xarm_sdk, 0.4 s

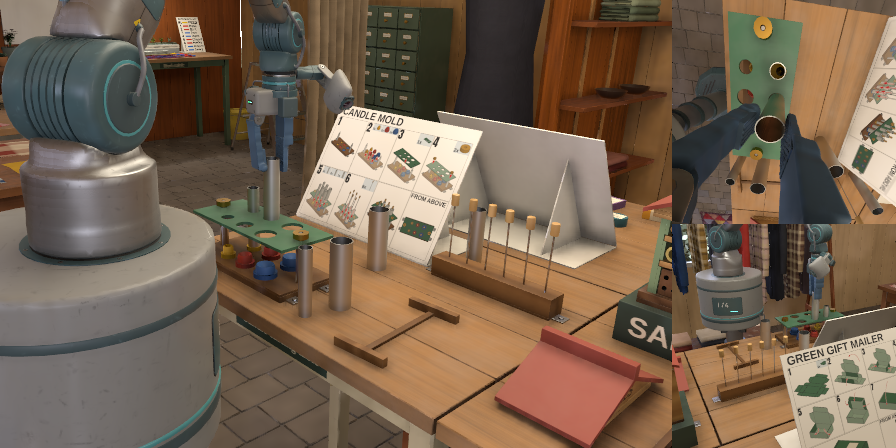R 362 412 208, 0 0 -100, 97 25 0, 31. Base. Camera 60 -791 522, 31 89 -33, 95 -32 3
arm.set_servo_cartesian([362.1, 412.4, 208.0, -179.7, 0.2, 104.6])
arm.set_gripper_position(292)
base.move(0.0, 0.0, 0.0)

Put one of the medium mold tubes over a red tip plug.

arm.set_servo_cartesian([362.4, 412.6, 185.0, -179.7, 0.2, 104.6])
arm.set_gripper_position(203)
base.move(0.0, 0.1, 0.0)
